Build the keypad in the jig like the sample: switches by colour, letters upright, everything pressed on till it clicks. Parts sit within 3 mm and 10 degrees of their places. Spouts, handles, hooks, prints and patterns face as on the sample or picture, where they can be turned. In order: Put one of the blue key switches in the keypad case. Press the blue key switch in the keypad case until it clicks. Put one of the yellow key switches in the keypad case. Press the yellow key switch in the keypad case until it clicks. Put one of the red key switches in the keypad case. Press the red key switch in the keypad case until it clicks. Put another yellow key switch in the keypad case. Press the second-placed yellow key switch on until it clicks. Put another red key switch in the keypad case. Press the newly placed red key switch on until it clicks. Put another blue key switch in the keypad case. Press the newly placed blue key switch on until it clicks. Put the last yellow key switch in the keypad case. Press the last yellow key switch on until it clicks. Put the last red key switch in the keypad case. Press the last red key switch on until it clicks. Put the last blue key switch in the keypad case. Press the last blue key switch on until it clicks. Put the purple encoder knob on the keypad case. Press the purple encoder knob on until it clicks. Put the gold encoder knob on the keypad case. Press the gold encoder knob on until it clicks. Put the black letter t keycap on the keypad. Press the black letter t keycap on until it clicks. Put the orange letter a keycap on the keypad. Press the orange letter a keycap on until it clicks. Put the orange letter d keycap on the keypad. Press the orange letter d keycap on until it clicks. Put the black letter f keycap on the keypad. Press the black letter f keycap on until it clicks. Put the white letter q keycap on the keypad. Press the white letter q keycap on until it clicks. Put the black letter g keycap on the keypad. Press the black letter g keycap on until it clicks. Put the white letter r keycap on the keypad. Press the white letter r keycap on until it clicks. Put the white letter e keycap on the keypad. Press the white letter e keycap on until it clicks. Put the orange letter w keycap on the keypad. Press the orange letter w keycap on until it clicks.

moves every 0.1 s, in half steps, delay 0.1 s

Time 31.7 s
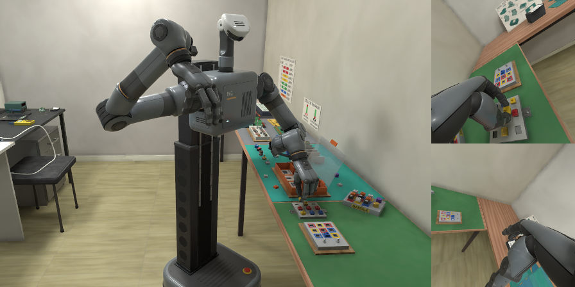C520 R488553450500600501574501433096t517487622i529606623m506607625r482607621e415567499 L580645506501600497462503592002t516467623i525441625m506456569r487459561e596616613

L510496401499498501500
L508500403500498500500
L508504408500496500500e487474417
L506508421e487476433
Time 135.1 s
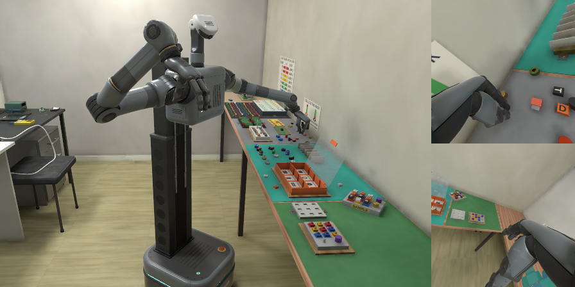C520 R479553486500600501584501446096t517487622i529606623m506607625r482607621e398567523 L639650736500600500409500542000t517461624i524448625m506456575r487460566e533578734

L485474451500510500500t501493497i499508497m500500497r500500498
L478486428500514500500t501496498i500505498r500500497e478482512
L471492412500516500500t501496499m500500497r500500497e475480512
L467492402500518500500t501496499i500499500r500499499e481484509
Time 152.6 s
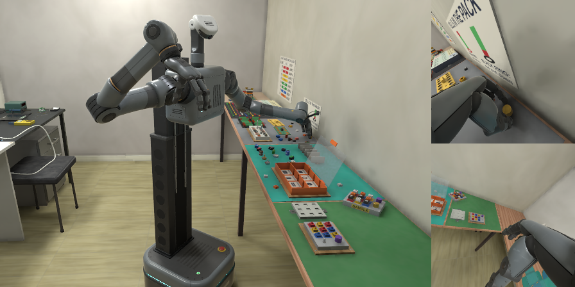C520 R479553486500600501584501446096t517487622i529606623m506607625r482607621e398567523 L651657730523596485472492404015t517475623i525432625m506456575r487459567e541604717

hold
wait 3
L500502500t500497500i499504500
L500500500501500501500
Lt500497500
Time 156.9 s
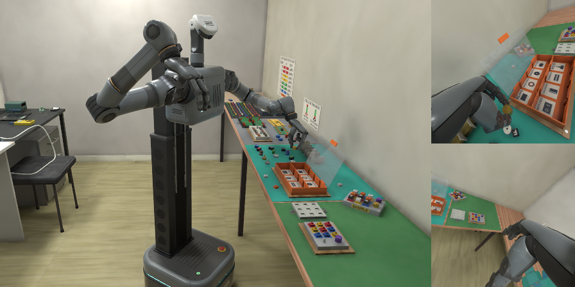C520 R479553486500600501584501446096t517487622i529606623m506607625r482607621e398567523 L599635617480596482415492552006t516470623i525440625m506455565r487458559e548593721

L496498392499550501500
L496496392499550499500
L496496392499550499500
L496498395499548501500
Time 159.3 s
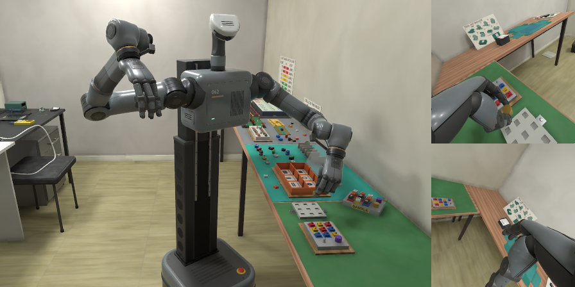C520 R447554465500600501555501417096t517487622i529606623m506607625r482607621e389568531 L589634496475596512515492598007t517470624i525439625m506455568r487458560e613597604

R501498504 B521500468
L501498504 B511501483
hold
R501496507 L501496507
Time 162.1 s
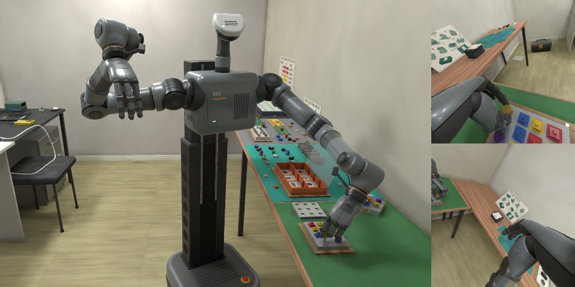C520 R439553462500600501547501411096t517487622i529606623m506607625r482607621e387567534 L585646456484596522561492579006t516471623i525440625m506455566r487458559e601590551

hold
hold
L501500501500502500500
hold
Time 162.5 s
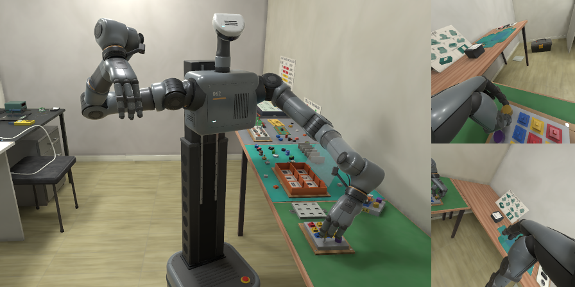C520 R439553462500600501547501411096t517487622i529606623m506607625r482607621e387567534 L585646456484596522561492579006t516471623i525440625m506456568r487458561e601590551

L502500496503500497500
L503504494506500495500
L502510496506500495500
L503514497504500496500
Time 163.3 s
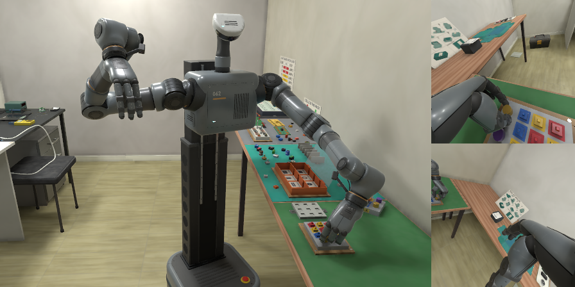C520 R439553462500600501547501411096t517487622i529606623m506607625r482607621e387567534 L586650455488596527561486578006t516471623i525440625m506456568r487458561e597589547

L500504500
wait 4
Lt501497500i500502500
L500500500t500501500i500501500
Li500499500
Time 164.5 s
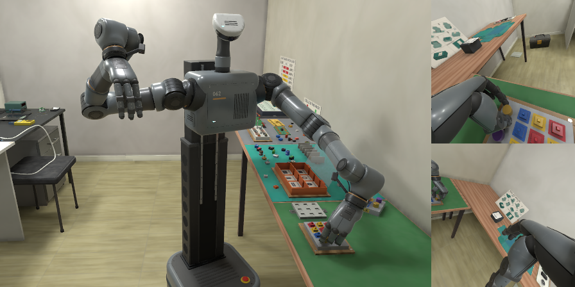C520 R439553462500600501547501411096t517487622i529606623m506607625r482607621e387567534 L586651455488596526561486578009t516473624i525438625m506456568r487458561e597589547

L500498500t501501500m500500505r500501504
L499496499501500499500i500497500m500500505r500501505
L500492500500500497500m500500504
L501474501491500490500i500499500
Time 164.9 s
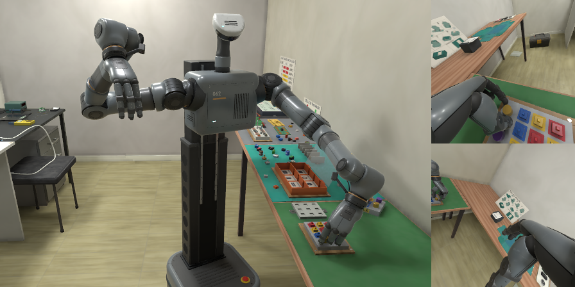C520 R439553462500600501547501411096t517487622i529606623m506607625r482607621e387567534 L586650455489596527561485578014t516475624i525433625m506457572r487459564e596588546

L503458506481502482500r500500501
L513466523477502478500
L520486536477502481500
L514504528481502485500
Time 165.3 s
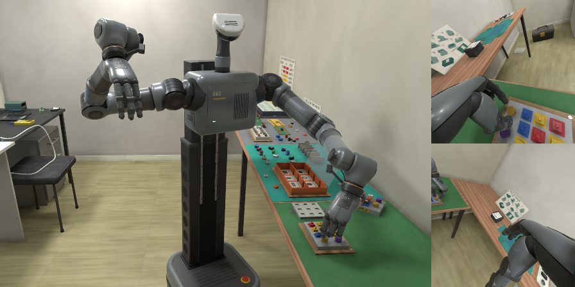C520 R439553462500600501547501411096t517487622i529606623m506607625r482607621e387567534 L587644456500599516560487579014t517475624i525432625m506457574r487460566e605591555

L504516510488500490500
L497526500
L497528497e497504500
L500532500
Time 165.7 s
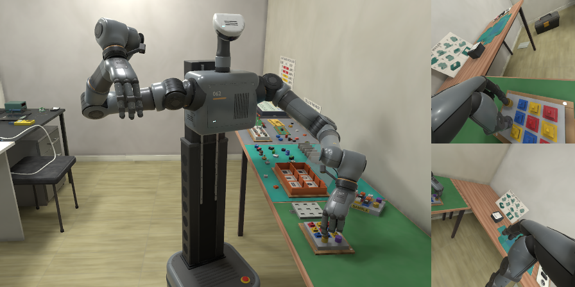C520 R439553462500600501547501411096t517487622i529606623m506607625r482607621e387567534 L589646459508600505559491580012t517475624i525436624m506457574r487460566e609594563

L503538503i500495501
L504538504i501492502
Li501490503
Li501487504
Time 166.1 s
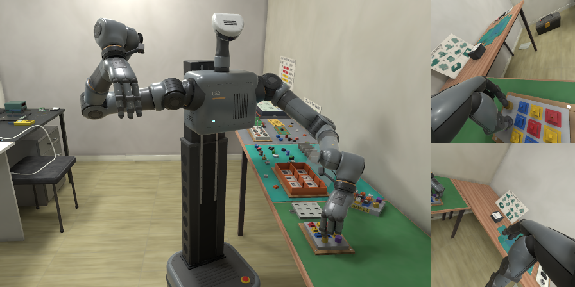C520 R438553463500600500546500411096t517487622i529606623m506607625r482607621e387567534 L588647459508600504559492580010t517475624i525440622m506457574r487460566e609594563

L507532507i501486504
L508516509i501484505
L510500507i501483505
L506488503i501485503
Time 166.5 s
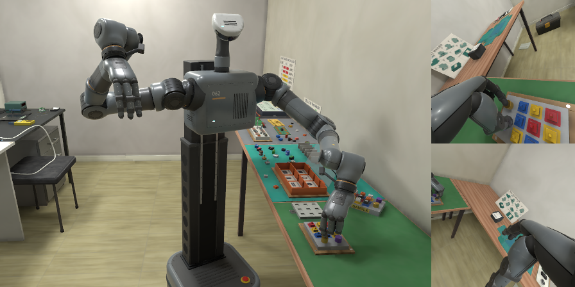C520 R438553463500600501546500411096t517487622i529606623m506607625r482607621e387567534 L589647459508600505559492580012t517475624i525436624m506457574r487460566e609594563

L500480500i501487502
L499482499i500498500
Li499508499
Li499510498
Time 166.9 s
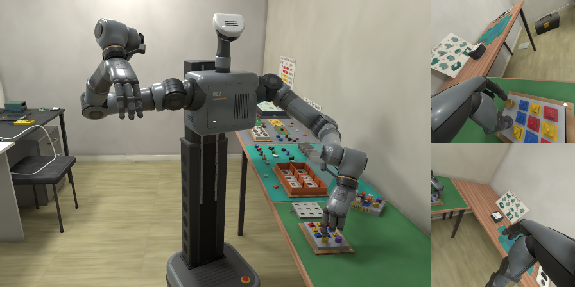C520 R439553462500600501547501412096t517487622i529606623m506607625r482607621e387567534 L589644460508599506559490580019t517475624i526422627m506457574r487460566e610593564

hold
Li500503499
hold
Lt500501500i500499500
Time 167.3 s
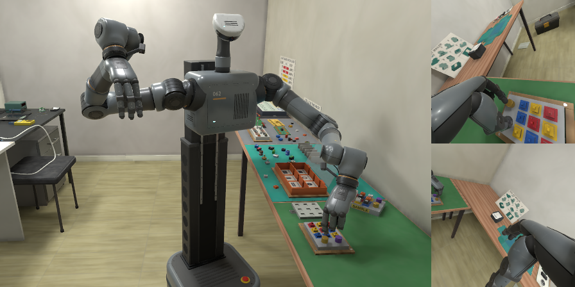C520 R439553462500600501547501411096t517487622i529606623m506607625r482607621e387567534 L590643460508599506559490580014t517475624i525432625m506457574r487460566e610593563

Lt500509501i501489502
Lt500522502i502476502
Lt500532499i503472500
Lt501526498i503475497
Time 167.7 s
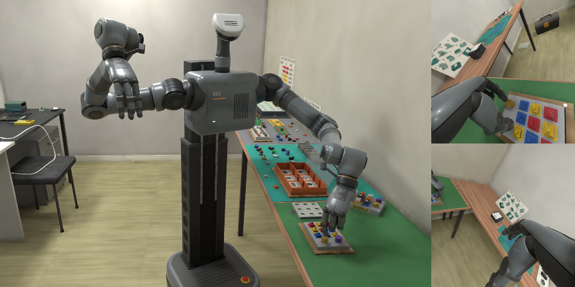C520 R439553462500600501547501411096t517487622i529606623m506607625r482607621e387567534 L589643460508599506559490580029t517484625i526420627m506457574r487460566e610593563

Lt500518496
Li501493498
hold
hold
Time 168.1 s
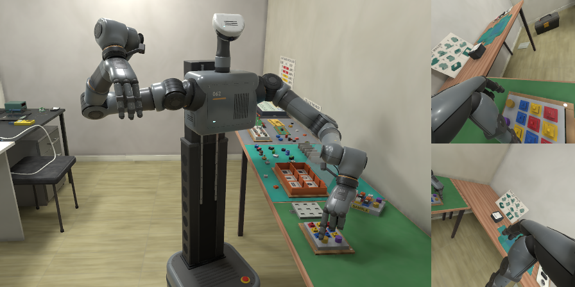C520 R439553462500600501547501411096t517487622i529606623m506607625r482607621e387567534 L589643460508599506559490580069t517512622i529396624m506457574r487460566e610593563

hold
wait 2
L500494506499498501500t500490502i500503501
L501488516499492501500t500485502i499508501
L501480534497480503500t500483497i499511501
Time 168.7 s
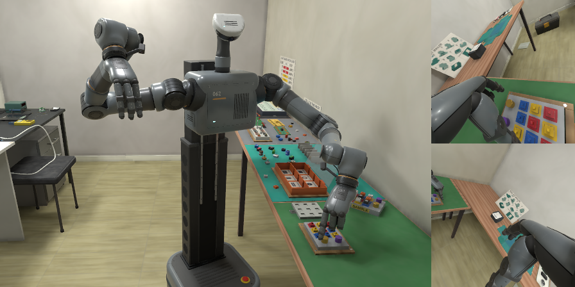C520 R439553462500600501547501411096t517487622i529606623m506607625r482607621e387567534 L589643461508600506558491581065t517508623i529396624m506457574r487460566e611593566

L502474552496470504500t500487493i499512500
L503472571494460505500t500488486i499511494
L502474579493456507500t500488487i499511489
L501480572493460507500t500489491i499512485
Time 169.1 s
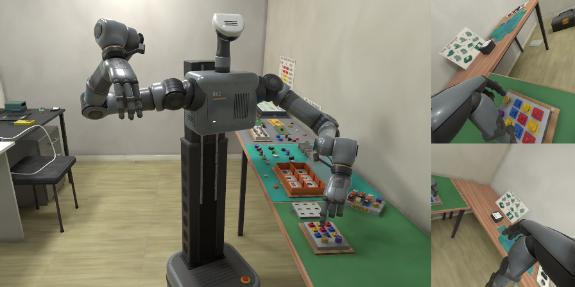C520 R439553462500600501547501411096t517487622i529606623m506607625r482607621e387567534 L590638471504600504540495591040t517491616i527411624m506457574r487460566e616596578

L500486559494466505500t500490496i499510489
L500492538497476503500t500494499i499510494
L500498521499486501500t500496500i499509499
L501500510500494500500i499505500
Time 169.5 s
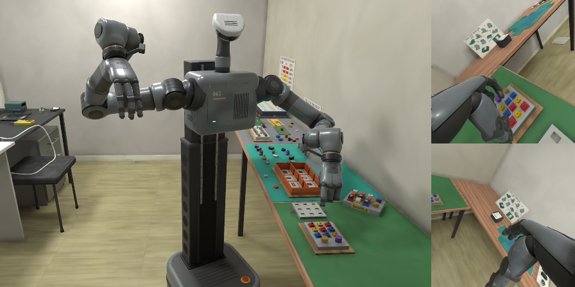C520 R439553462500600501547501412096t517487622i529606623m506607625r482607621e387567534 L590634484500600499514501599019t517478607i526427609m506457574r487460566e618599595

Li499504500
hold
Li500501500
Li500503499m500500499r500500499
Li500501500m500499500r500500501
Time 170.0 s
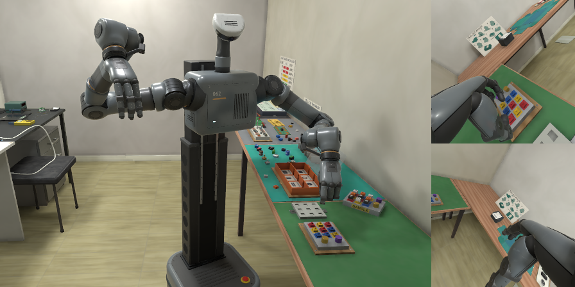C520 R439553462500600501547501411096t517487622i529606623m506607625r482607621e387567534 L590635485500600499513501599015t517476608i526433609m506457574r487460566e618599596

Lt500499500i500501500r500500501
Li500499500m500500501r500500501
Li500499500
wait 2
B498500504
B493500514
L500500503 B486500529
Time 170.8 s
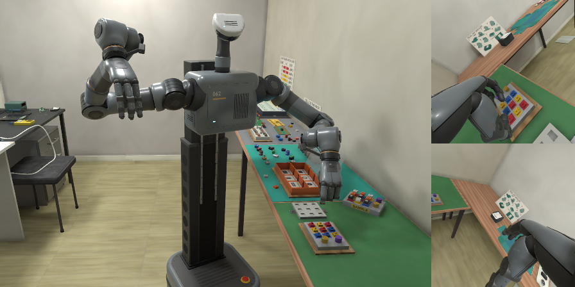C520 R439554462500600501547501412096t517487622i529606623m506607625r482607621e387567533 L590635486500600500512500599014t517475608i526433609m506456575r487460567e618599598

R501498504 B479499544
L501498507 B473499556
L503498506 B469498564
R500498503 B465498569
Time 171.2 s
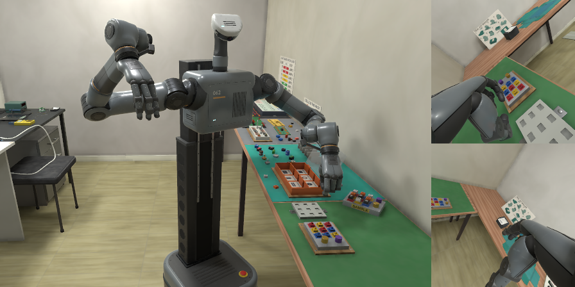C520 R451554463500600501557501418096t517487622i529606623m506607625r482607621e390567528 L598635504500600500501500600014t517475608i526433609m506456575r487460567e613599617

R500500500 L499500501500498500500 B464497573
L499500501 B464497573
B466497569
B468498560
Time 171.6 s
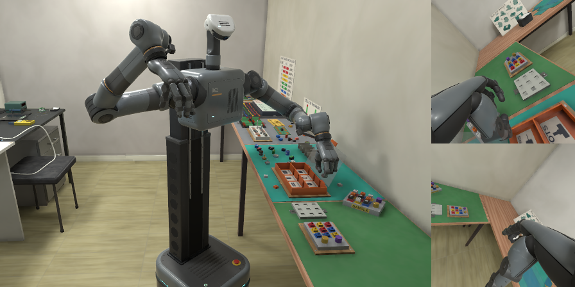C520 R472553469500600501573501432096t517487622i529606623m506607625r482607621e399567519 L606635541500600499478501598014t517475608i526433609m506456575r487460567e596599655

L500500497 B473498551
B479499540
R499502496 B486499527
L502502496 B493499512
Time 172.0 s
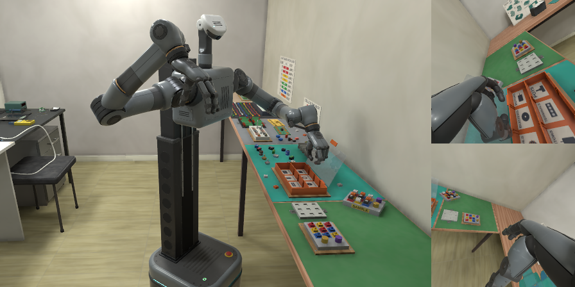C520 R486553477500600500584500445096t517487622i529606623m506607625r482607621e406567514 L607634570500600499463501593014t517475608i526433609m506456575r487460567e578599680

R500502497 L500502494500502500500
hold
hold
hold
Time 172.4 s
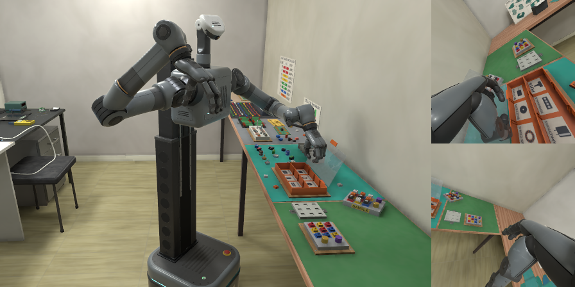C520 R487554478500600501585501447096t517487622i529606623m506607625r482607621e406567514 L606635573500600499462501592014t517475608i526433609m506456575r487460567e576599683

R499498501
hold
hold
L500498508500498500500
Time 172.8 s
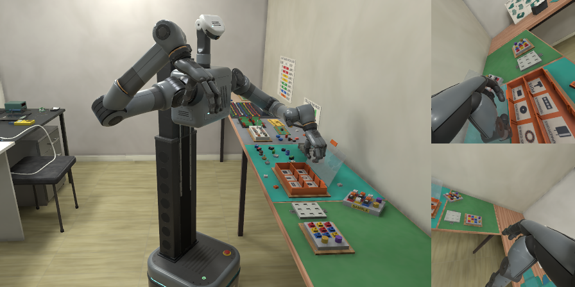C520 R487553478500600501585501447096t517487622i529606623m506607625r482607621e406567514 L606635573500600499462501592014t517475608i526433609m506456575r487460567e576599683

L498496518500494500500
L496494534500490500500
L495494548500486500500
L493494555500482500500
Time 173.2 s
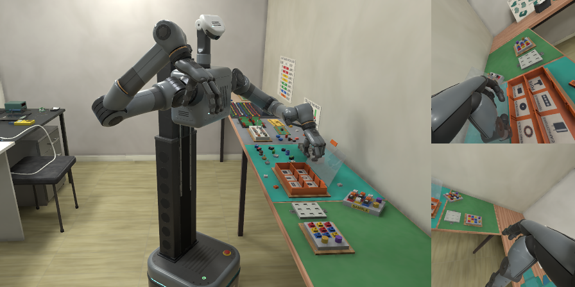C520 R487553477500600501585501447096t517487622i529606623m506607625r482607621e407567514 L606634577500600499458501591014t517475608i526433609m506456575r487460567e574598687

L493494558500480500500
L493496558500482500500
R497500500 L493498558501482499500
L493500561503480500500
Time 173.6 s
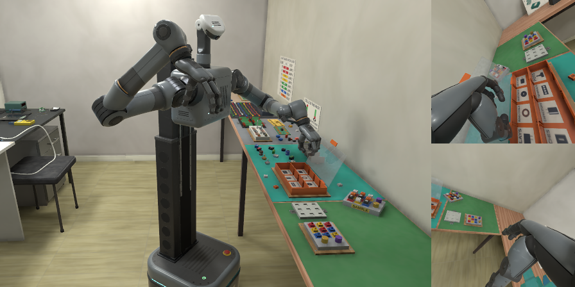C520 R487553477500600501585501447096t517487622i529606623m506607625r482607621e407568514 L604633591501600498444502583014t517475608i526433609m506456575r487460567e566595701

L493502563501480501500
L493502563500480500500
L494506565500480500500
L493508566500480500500
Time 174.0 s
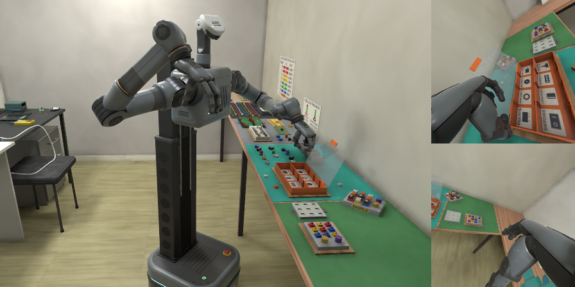C520 R487553477500600501585501447096t517487622i529606623m506607625r482607621e407568514 L603633603501600499433501574014t517475608i526433609m506456575r487460567e560593709

L493510569500478500500
L495512572501476499500
L500512574503476500500
L506510581501476501500e442478534
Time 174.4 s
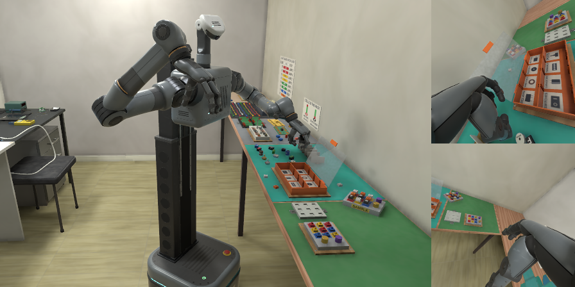C520 R487553478500600501585501447096t517487622i529606623m506607625r482607621e407568514 L602635618501600498422502562014t517475608i526433609m506456575r487460567e548588719

L515510587500472500500e436482531
L520512596501468499500
L522512601501468499500
L525512604501466499500
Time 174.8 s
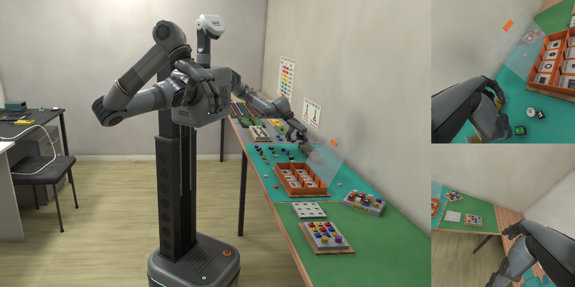C520 R487553477500600501585501447096t517487622i529606623m506607625r482607621e406568514 L605637637501600499410502544014t517475608i526433609m506456575r487460567e534585726

L525514604501466499500
L524516603501466501500e449500506
L525518604501466501500e457500504
L525520604501466499500e462506500
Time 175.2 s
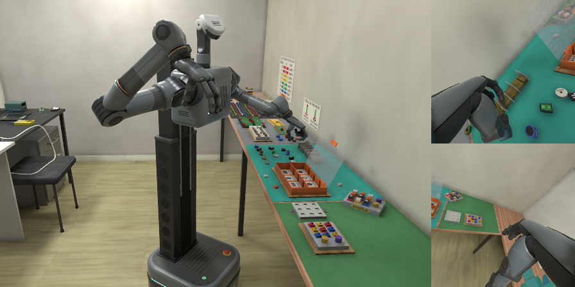C520 R487553478500600501585501447096t517487622i529606623m506607625r482607621e406568514 L610640660501600499402501520014t517475608i526433609m506456575r487460567e520585728

L525520604501466499500e466512496
L524522603501466499500e473512495
L522524601501466499500e482510495
L522524601501466499500
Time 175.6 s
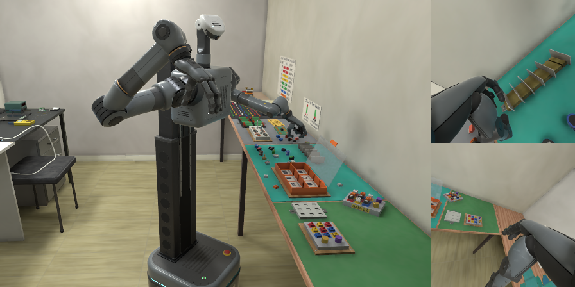C520 R487553478500600501585501447096t517487622i529606623m506607625r482607621e407568514 L616645683502600499400502494014t517475608i526433609m506456575r487460567e512587728

L524524600500466500500
L523522590500470500500
L519522580501474499500
L514522560501480499500
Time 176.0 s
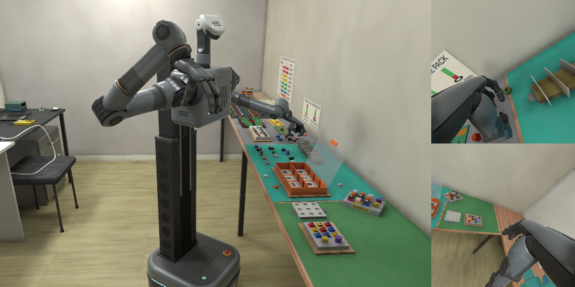C520 R487553478500600501585501447096t517487622i529606623m506607625r482607621e406568514 L622651706502600499405501468014t517475608i526433609m506456575r487460567e511591726

L508520539501488499500
L505516520503494500500
L501512507
L501508501
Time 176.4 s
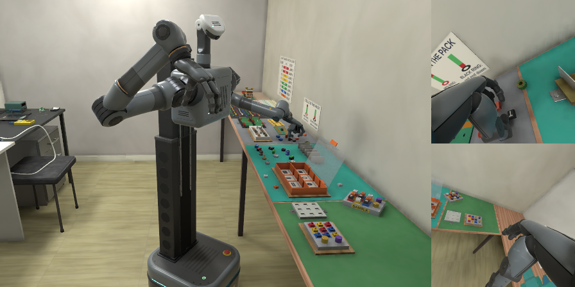C520 R487553478500600501585501447096t517487622i529606623m506607625r482607621e406568514 L623655714502600500408502460014t517475608i526433609m506456575r487460567e512593725

hold
hold
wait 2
L494506497
L492512494497498500500e494500500
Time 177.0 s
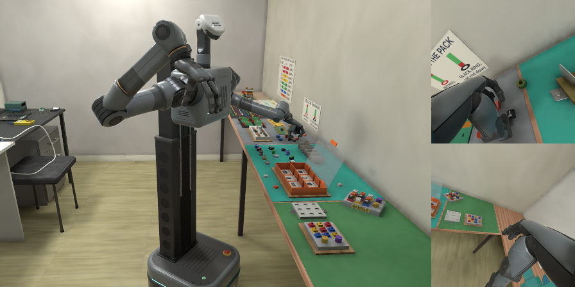C520 R487553478500600501585501447096t517487622i529606623m506607625r482607621e406568514 L624656714502600501408502460014t517475608i526433609m506456575r487460567e512594725

L493520495
L494524497
L497522497
L499516499
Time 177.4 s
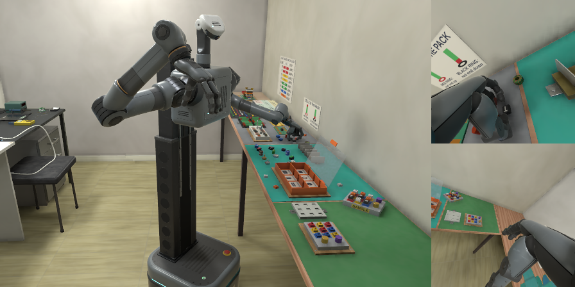C520 R487553478500600501585501447096t517487622i529606623m506607625r482607621e406568514 L622660713502600500409501459014t517475608i526433609m506456575r487460567e511595724

L500508500
hold
hold
hold
L501496501t500495500i499505500
